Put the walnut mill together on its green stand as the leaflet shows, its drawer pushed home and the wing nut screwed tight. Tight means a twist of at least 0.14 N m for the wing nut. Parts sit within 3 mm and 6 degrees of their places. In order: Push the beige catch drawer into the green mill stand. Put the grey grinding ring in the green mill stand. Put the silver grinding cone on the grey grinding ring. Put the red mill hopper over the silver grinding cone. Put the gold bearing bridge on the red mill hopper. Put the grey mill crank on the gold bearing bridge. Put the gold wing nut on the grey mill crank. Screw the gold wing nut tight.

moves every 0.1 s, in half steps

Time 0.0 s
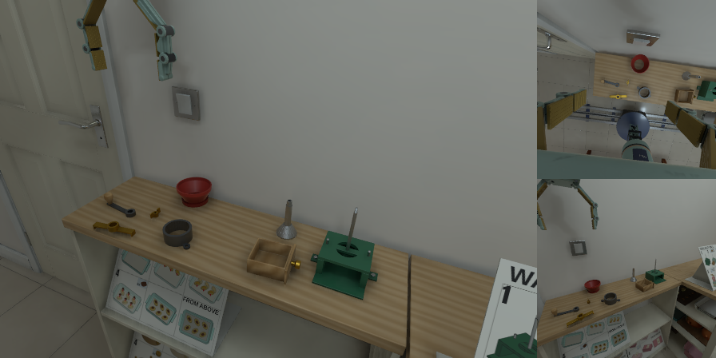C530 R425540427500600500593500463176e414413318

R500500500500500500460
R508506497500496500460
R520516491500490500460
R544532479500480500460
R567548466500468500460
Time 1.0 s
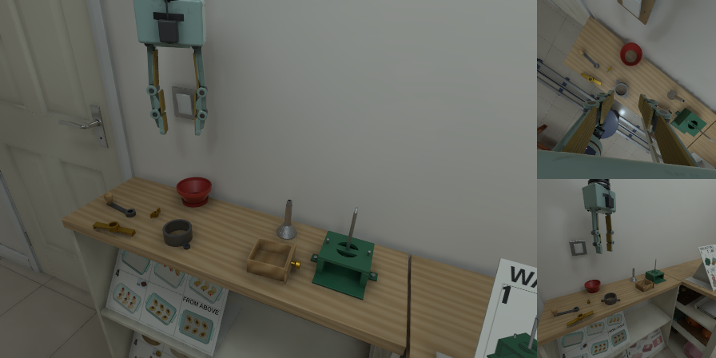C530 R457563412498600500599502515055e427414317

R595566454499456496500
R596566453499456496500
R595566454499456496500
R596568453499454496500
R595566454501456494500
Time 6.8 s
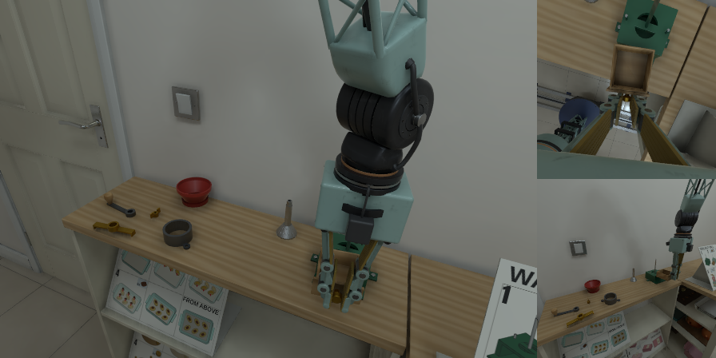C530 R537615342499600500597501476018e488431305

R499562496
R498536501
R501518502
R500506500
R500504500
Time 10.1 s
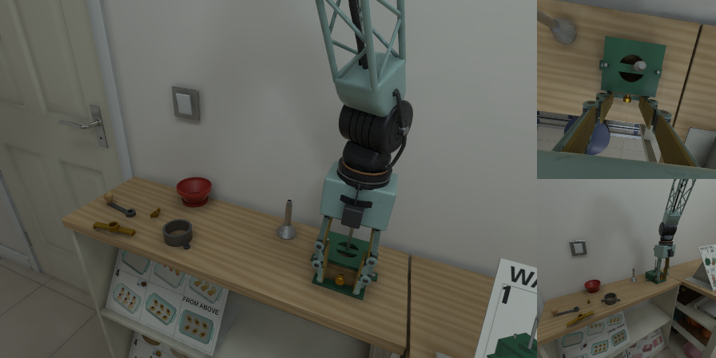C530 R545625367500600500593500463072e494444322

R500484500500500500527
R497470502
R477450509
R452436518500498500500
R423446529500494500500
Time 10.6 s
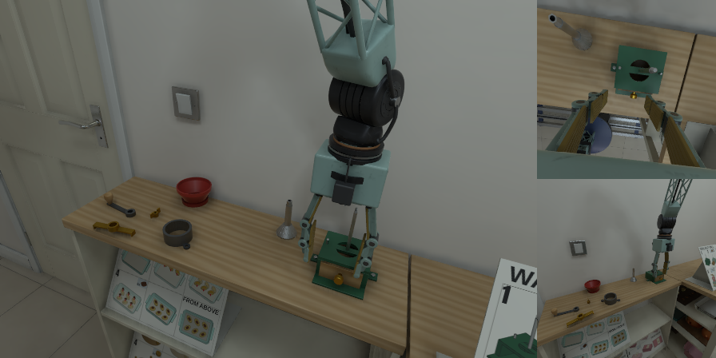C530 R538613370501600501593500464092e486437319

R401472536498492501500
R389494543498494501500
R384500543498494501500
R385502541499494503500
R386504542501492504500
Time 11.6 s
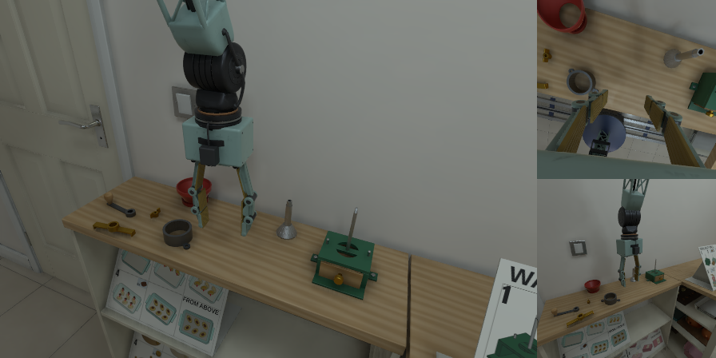C530 R477612393502600500597498475092e450429334

R387506541501492504500
R389506540501494504500
R394510539502494506500
R417522531
R445532519501496504500
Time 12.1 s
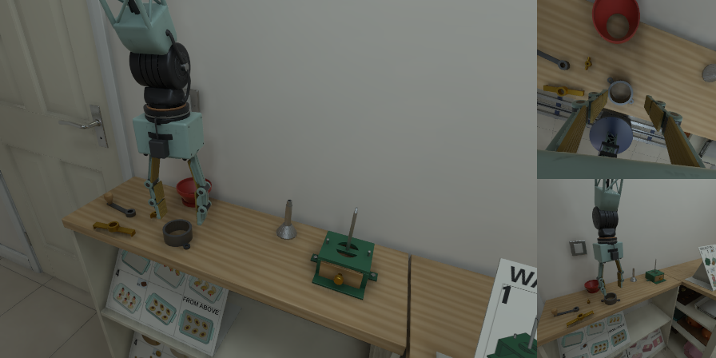C530 R451615403502600500598498480092e434430342

R472530509
R491518504
R500508500
R500506500
hold
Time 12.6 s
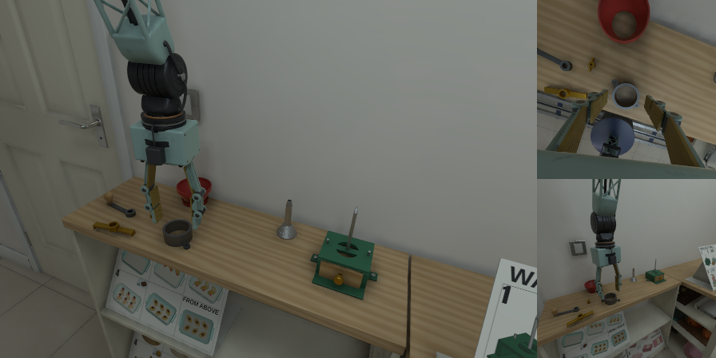C530 R449619404501600500598499481092e433433346

hold
hold
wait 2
R500510500500498500500
R498522501
R498530501500498500500
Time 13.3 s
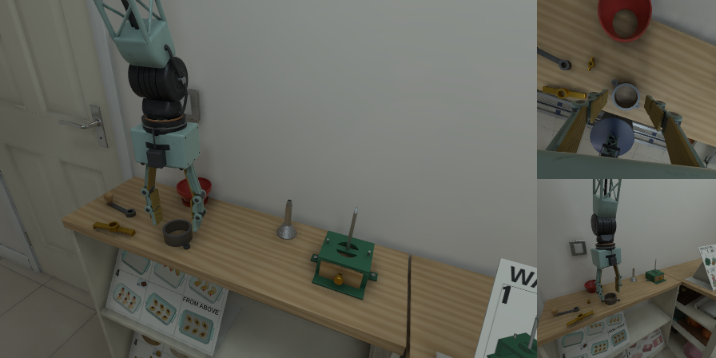C530 R449622404500600500598500482092e434434348

R498526501
R500518500
R500512500
hold
R500502500
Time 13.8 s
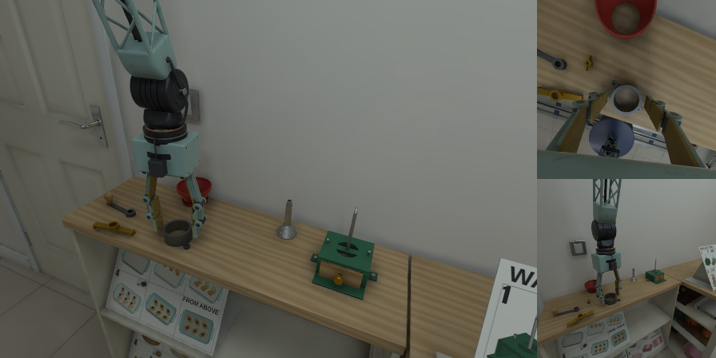C530 R449626404500600500599500483092e434437351

hold
hold
hold
R500500500500500500466
hold
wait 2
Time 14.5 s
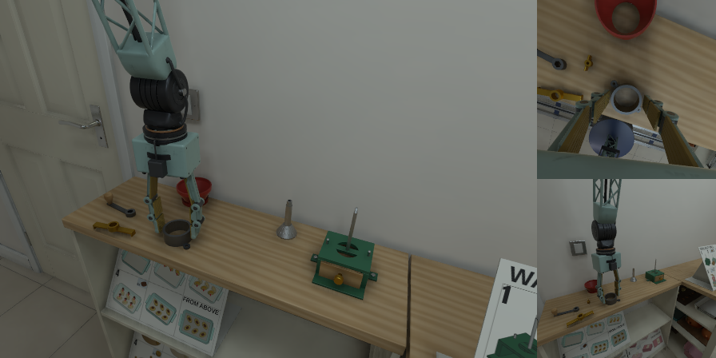C530 R449626404500600500599500483083e434437351

hold
hold
R503490501
R507476500
R530458494500496500500
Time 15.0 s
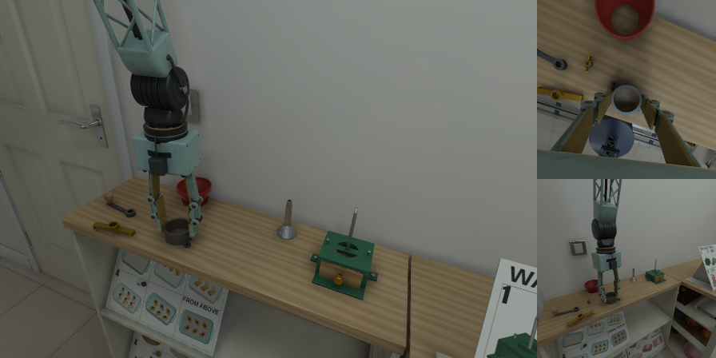C530 R449624404500600500599500483071e434436349

R564444487500490500500
R594440481501488502500
R606440481498486501500
R610446480499486498500
R610446480498486497500
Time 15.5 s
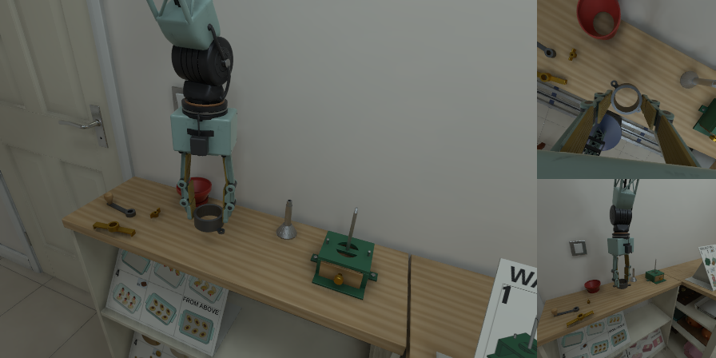C530 R473609399498600500600502495071e446429336

R609446478499486496500
R609446478499486496500
R609446478499486496500
R610446480498486497500
R610446480498486497500
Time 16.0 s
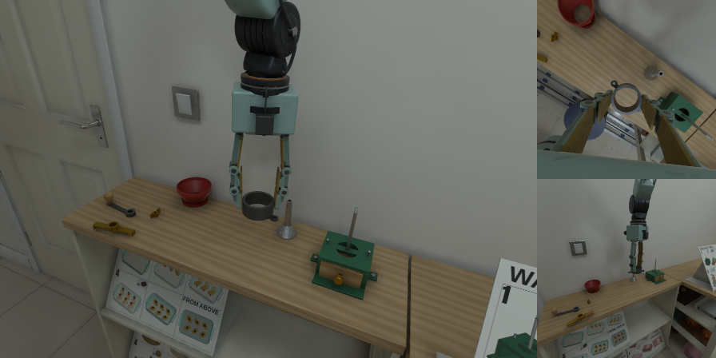C530 R503594393498600500600502509071e458425324

R610446480499486496500
R609446478499486496500
R610446480499486496500
R610448480499486496500
R610450480501486497500
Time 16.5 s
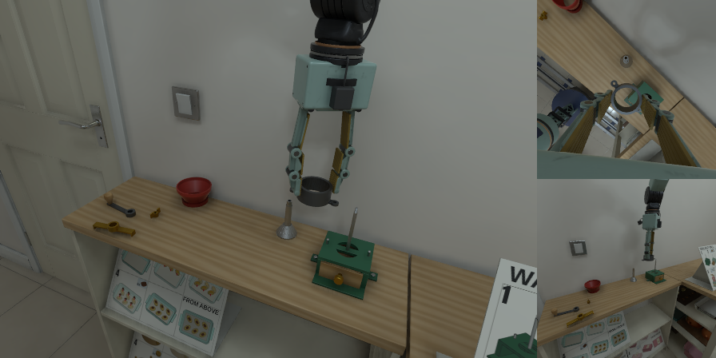C530 R532580387499600500597501522071e469426316

R601468481501486497500
R585496485498488497500
R559534491
R531568496499498496500
R509590499
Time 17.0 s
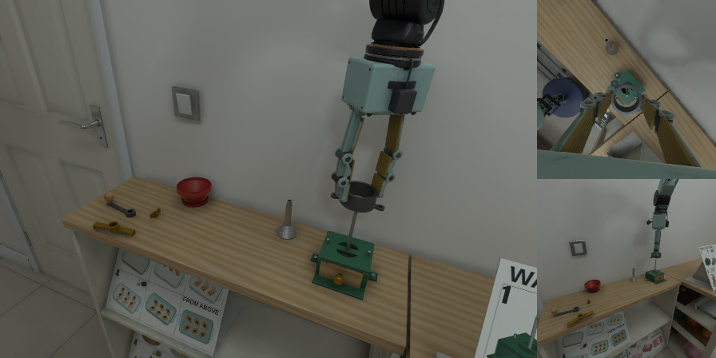C530 R552583384498600500595502531071e481432317

R500596500
R498588501
R497576499
R496554501
R498530501
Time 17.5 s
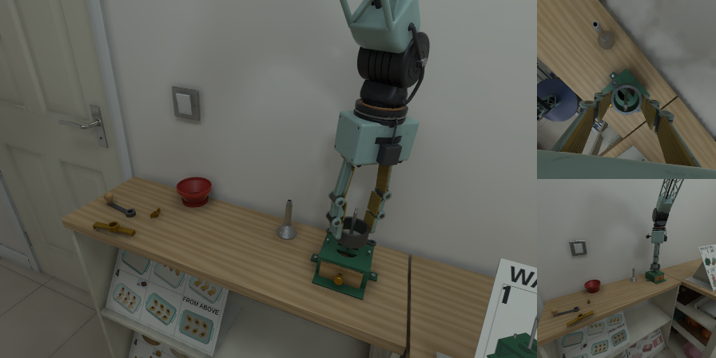C530 R552605383500600500595500531071e488441323

R498512501
hold
R500500500
hold
hold
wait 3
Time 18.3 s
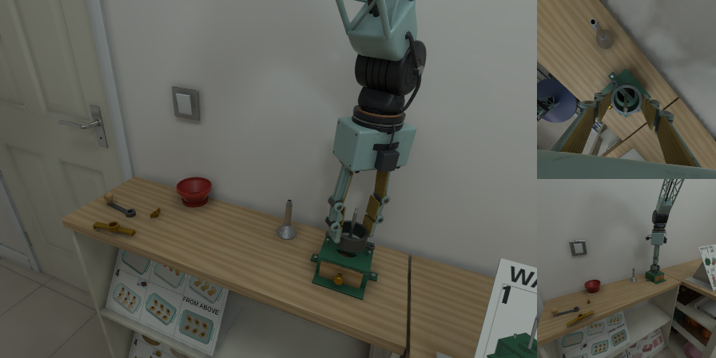C530 R552606384500600500595500531071e489442324

R499506498500498500500
R499514498
R499520498
R499518498
R500516500
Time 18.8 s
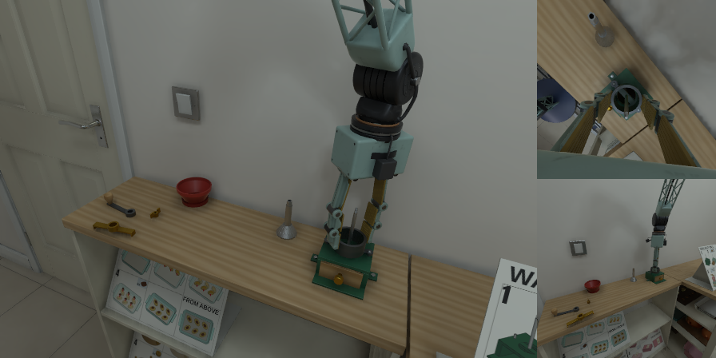C530 R552611383500600500595500531071e490444325

R500512500
hold
R500500500
hold
hold
R500502500500500500519
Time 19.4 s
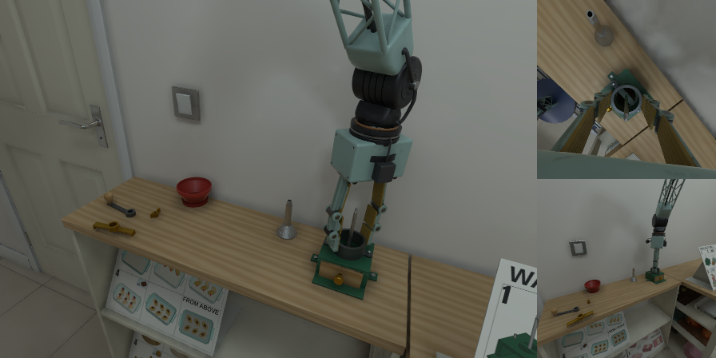C530 R552612383500600500595500531071e491444326

hold
hold
hold
hold
hold
R498490501
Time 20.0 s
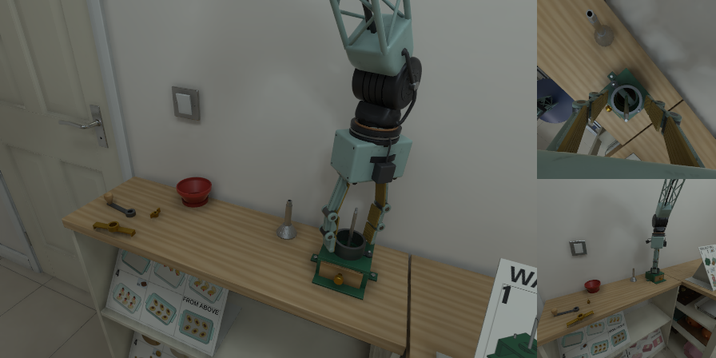C530 R552612383500600500595500531090e491444326

R498472501
R482454512500502500500
R454448532500504500500
R424456552500506500500
R404472566498508501500
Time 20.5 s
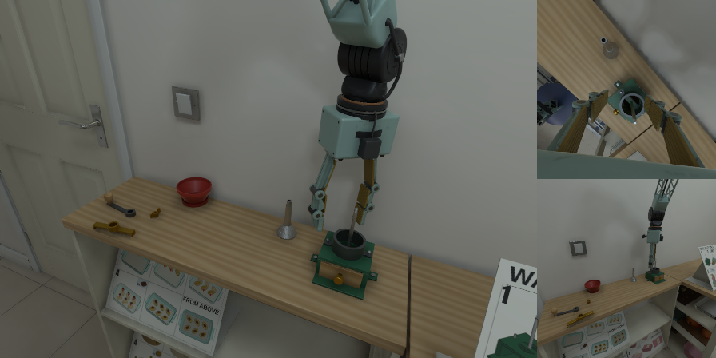C530 R542602390500600501596499529090e482438325

R398486570498508501500
R396490574498508501500
R414494569501508502500
R449506567
R479514551501502504500
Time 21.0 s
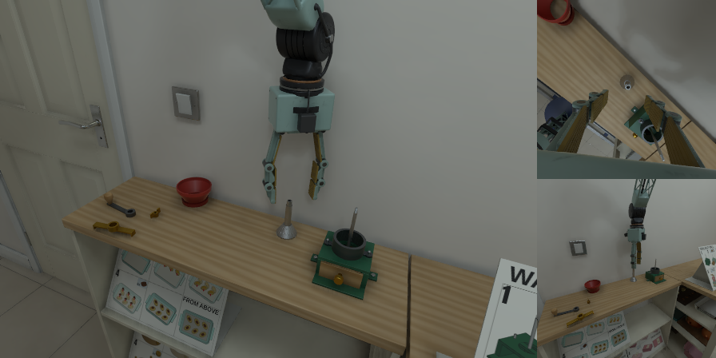C530 R519599409502600500598498522090e468437336

R497512531
R505506514
hold
hold
R500500500
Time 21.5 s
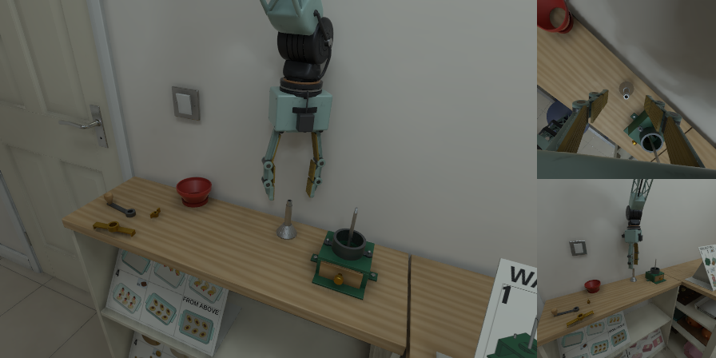C530 R519601413500600499598500521090e469440339

hold
hold
hold
R500512500500500500460
R499526498
R500544500
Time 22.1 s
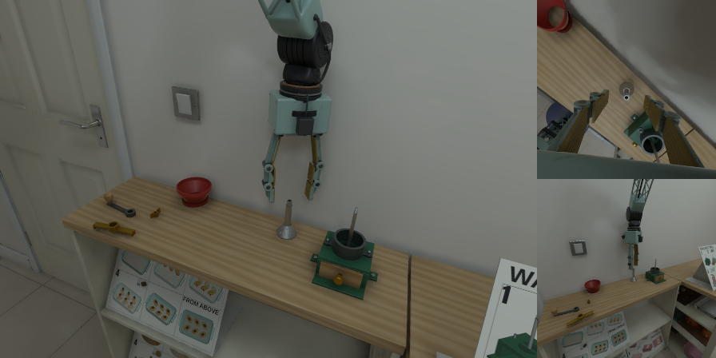C530 R519604413500600500598500521081e470441340

R500552500
R500548500
R500532500
R499518498502500499500
R500512500
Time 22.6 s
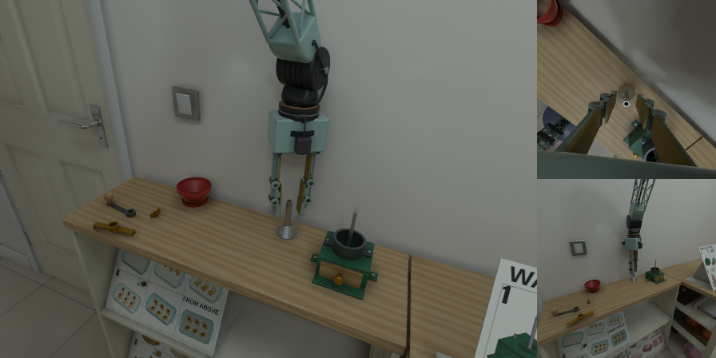C530 R519614413500600500598500521050e472446344

R500506500
hold
hold
hold
R500500500500500500460
R500500500500500500460
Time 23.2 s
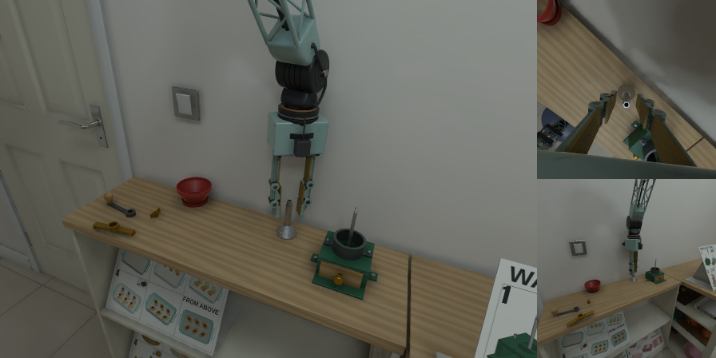C530 R519615413500600500598500521050e472447344

R500500500500500500460
R500500500500500500460
R500500500500500500467
hold
hold
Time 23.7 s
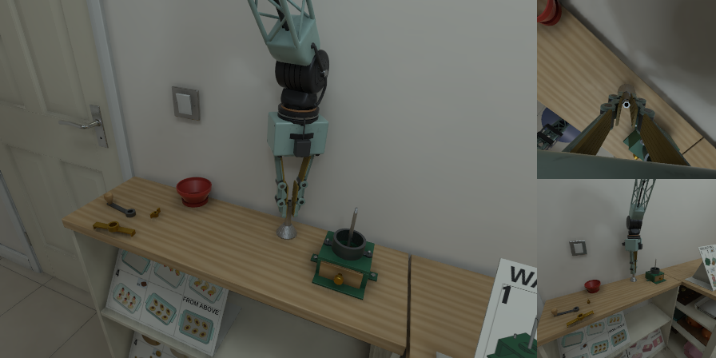C530 R519615413500600500598500521016e472447344

hold
R499490498
R498474497
R497442492
R495408486
R500384478
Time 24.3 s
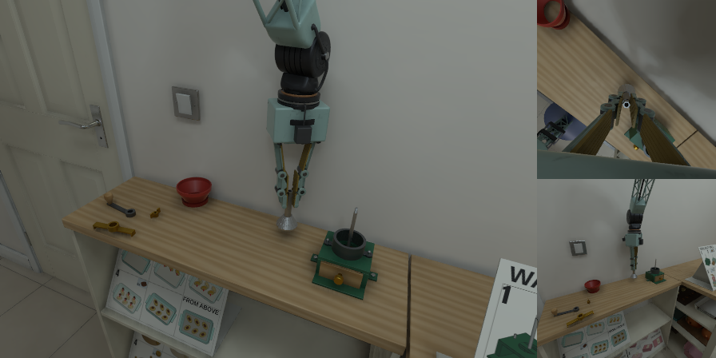C530 R518604411500600500598500521016e469440338

R510380472500502500500
R527388462498504501500
R546398451498504501500
R568416444498506501500
R583434438498508501500
